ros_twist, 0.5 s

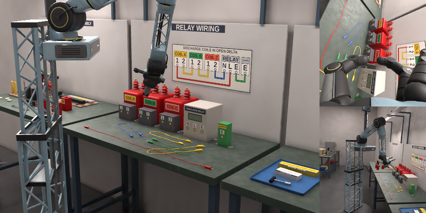R 435 240 341, -12 84 -52, 37 53 76, 21, tips 0 -24 158, 30 125 157, 0 21 160, -30 125 157. Base. Camera 459 -1898 763, 1 97 -24, 100 -1 0

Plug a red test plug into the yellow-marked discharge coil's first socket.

twist: {linear: {x: -0.127, y: 0.145, z: -0.108}, angular: {x: -0.19, y: -0.46, z: 0.93}}
gripper: {position: 0.022}
thumb: {thumb_x: 0.000, thumb_y: 0.000, thumb_z: 0.000}
index: {index_x: 0.000, index_y: 0.000, index_z: 0.000}
middle: {middle_x: 0.000, middle_y: 0.000, middle_z: 0.000}
ring: {ring_x: 0.000, ring_y: 0.000, ring_z: 0.000}
cmd_vel: {linear: {x: 0.000, y: 0.000}, angular: {z: 0.000}}
